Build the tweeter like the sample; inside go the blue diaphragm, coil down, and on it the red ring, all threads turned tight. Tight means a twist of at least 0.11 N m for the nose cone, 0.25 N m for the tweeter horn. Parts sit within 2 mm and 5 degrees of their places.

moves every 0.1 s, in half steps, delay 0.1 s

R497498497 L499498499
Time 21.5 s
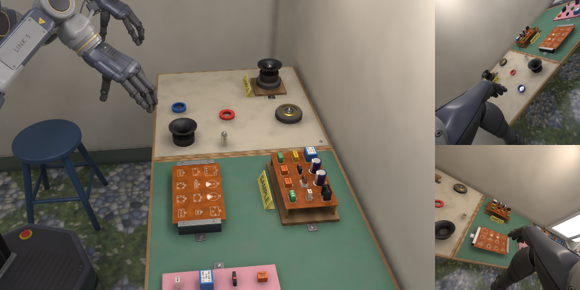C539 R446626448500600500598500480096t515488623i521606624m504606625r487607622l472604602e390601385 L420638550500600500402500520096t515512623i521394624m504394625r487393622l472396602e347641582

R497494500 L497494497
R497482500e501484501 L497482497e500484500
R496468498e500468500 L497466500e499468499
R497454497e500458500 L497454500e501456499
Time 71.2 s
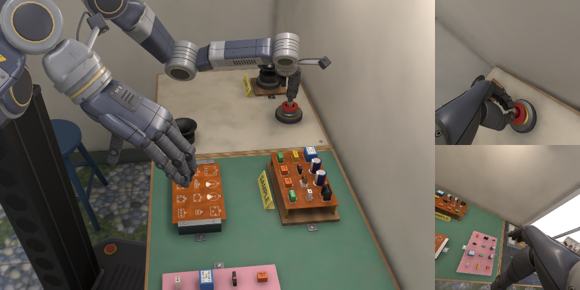C539 R472601367500600500598500480096t515488623i521606624m504606625r487607622l472604602e399583319 L551675526500600500468500405007t515465624i524444625m506442626r490460563l479461557e467642522

L499510501499582501500l500500498
L497510500499592501500r500500497l500500498e432522530
L497510500499594501500e439512532
L497510500499596501500r500499497l500499498e451504529
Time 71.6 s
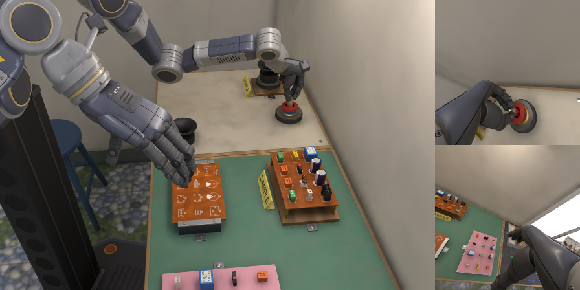C539 R472601366500600500598500480096t515488623i521606624m504606625r487607622l472604602e399584319 L551675526500600500426500433007t516465624i524444625m506442625r491460560l479461554e457646527

L497510500500596500500e465496533
L497510500500594500500e482484539
L497510500499594501500r499499499l500499499
L499510501499594501500
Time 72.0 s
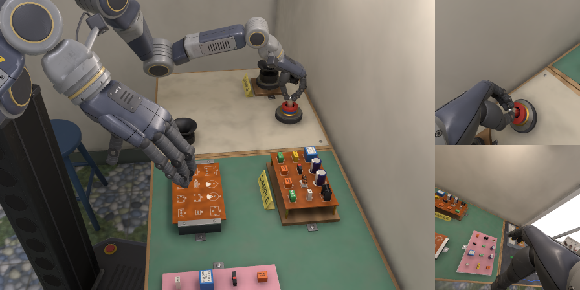C539 R472601367500600500598500480096t515488623i521606624m504606625r487607622l472604602e399583319 L551675526500600501400500508007t516465624i524445624m506442625r491459558l479460552e451642537

L499510501499594501500
L497510503499596501500t500484495r500499499l500499499
L497510503499596501500
L499510501499596501500
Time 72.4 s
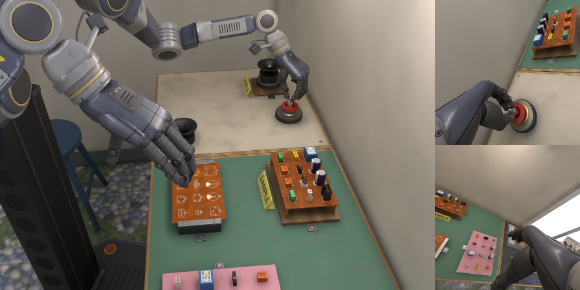C539 R472601367500600500598500480096t515488623i521606624m504606625r487607622l472604602e399583319 L551675526500600501424499565007t516465624i524444625m506442625r490458557l478459552e458635543

L497510500500588500500
L497508500499554499500
hold
L499508501499504501500
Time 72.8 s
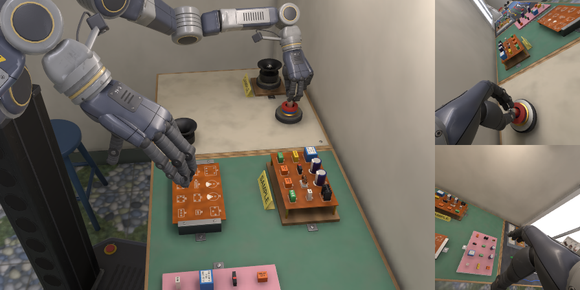C539 R472601367500600500598500480096t515488623i521606624m504606625r487607622l472604602e399583319 L551675526500600500473500596007t516465624i524444625m506442625r490458556l478458551e472624542

hold
hold
L497504500501494501500t499488496i499504499m500507497
L497500500501482501500t500496499i500501500m500502499
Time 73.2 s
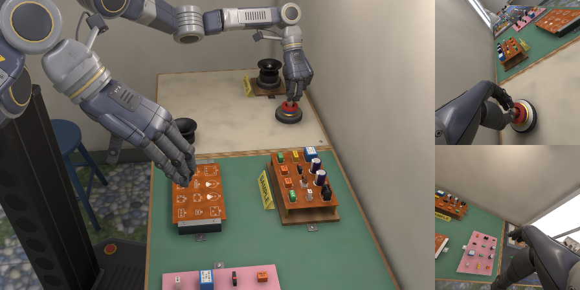C539 R472601367500600500598500480096t515488623i521606624m504606625r487607622l472604602e399583319 L551675526500600499475501597007t516465624i524444625m506442626r490458556l478458551e473624542

L497500500501452501500t500501500i500499500m500499500e451532512
L499500501500420500500t500502500i500498500m500498500
L497500500500404500500t501503500i500496500m500497500
L497500500500400500500t501503500m500497500
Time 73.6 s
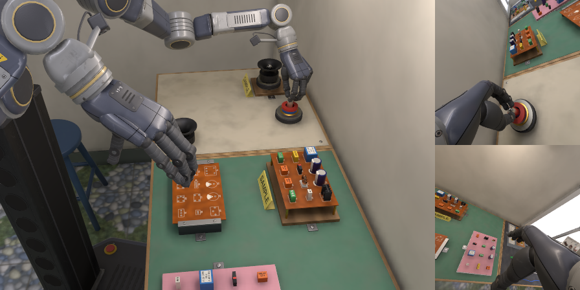C539 R472601367500600500598500480096t515488623i521606624m504606625r487607622l472604602e399583319 L551675526499600500443499582010t515467624i524443625m506441626r490458556l478458551e463630544

L500500500501402499500m500497500
L500498500500402497500t500501500i500499500
L499498499499402499500i500499500r500501502l500501502e480534464
L499498499500402500500t499500500i500498500r500501504
